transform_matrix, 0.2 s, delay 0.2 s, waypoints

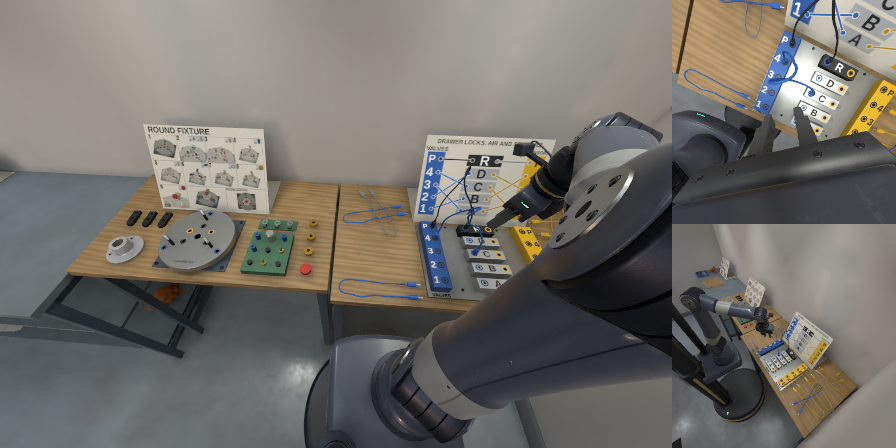R 381 -196 256, 17 14 -98, 65 -76 1, 30. Base. Camera 16 158 663, 63 4 -78, 6 -100 0
matrix: 0.740 0.651 0.170 0.381 0.637 -0.759 0.135 -0.196 0.217 0.008 -0.976 0.256; gripper: 0.030
base: 0.000 0.000 0.000

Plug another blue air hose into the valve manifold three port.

matrix: 0.566 0.822 -0.067 0.364 0.815 -0.570 -0.106 -0.129 -0.126 0.006 -0.992 0.272
base: 0.000 0.000 0.001
